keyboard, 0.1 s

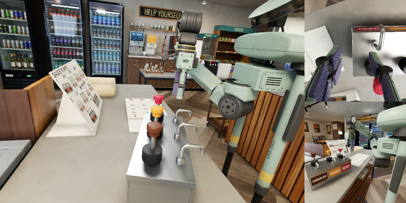R 116 175 613, -3 100 -5, -9 -6 -99, 49. Base. Camera 397, 3 34 94, 100 -8 0

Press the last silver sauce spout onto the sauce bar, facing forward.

> d4 w20 z21
